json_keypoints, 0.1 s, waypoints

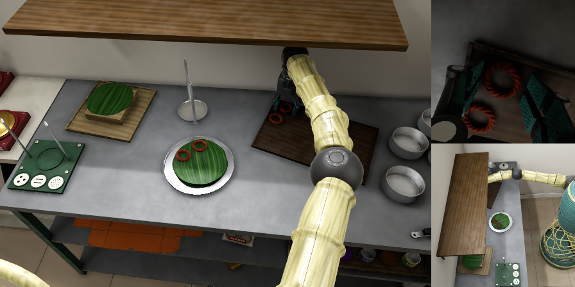R 1041 -312 27, 1 0 -100, -32 -95 0, 62. Base. Camera 106 -189 958, 61 10 -78, 12 -99 -4
{"arm": {"points": [1039.8, -311.5, 147.4, 1054.1, -272.8, 27.3, 1027.7, -351.0, 27.4]}, "base": [0.0, 0.0, 0.000]}

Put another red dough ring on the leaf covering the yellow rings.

{"arm": {"points": [1039.0, -311.7, 147.0, 1051.3, -279.3, 27.0, 1029.0, -345.1, 27.0]}}
